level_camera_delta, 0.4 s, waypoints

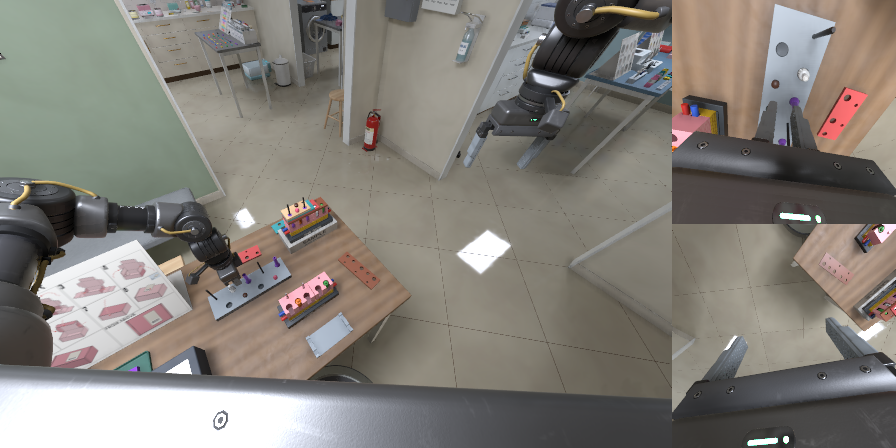R 358 305 420, 0 100 0, -100 0 4, 110. L -334 702 323, 0 100 -1, -57 1 82, 21. Base. Camera 1620, 0 78 62, 100 0 0

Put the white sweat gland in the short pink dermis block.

R501500500 L455521501500500500500 B500500500
